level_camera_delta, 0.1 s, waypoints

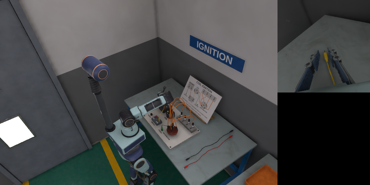R 88 1467 1663, 15 59 79, 98 0 -19, 31. Base. Camera 1518, -9 65 76, 99 14 0

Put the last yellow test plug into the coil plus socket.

R500524500504500499500 B500500500
